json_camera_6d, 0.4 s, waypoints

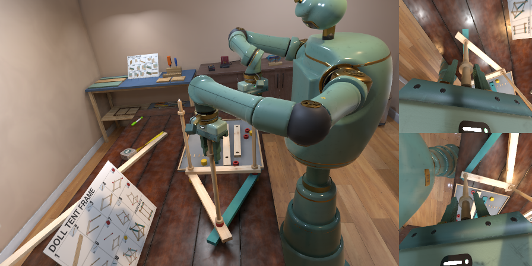R 220 -97 1073, 12 87 48, -93 27 -25, 37. L 38 66 825, 12 87 48, -69 -27 67, 37. Base. Camera 825, -12 -87 -48
{"right": {"position": [0.220, -0.097, 1.073], "rotation": [0.346, 0.418, -0.840, -0.931, 0.266, -0.251], "gripper": 0.037}, "left": {"position": [0.038, 0.066, 0.825], "rotation": [-0.716, 0.410, -0.565, -0.687, -0.274, 0.673], "gripper": 0.037}, "base": [0.000, 0.000, 0.000]}

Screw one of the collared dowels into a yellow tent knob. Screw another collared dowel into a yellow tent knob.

{"right": {"position": [0.220, -0.096, 1.073], "rotation": [0.893, 0.121, -0.434, -0.436, 0.477, -0.763], "gripper": 0.037}, "left": {"position": [0.038, 0.066, 0.825], "rotation": [0.116, 0.466, -0.877, -0.986, 0.162, -0.044], "gripper": 0.037}, "base": [0.000, 0.000, 0.000]}
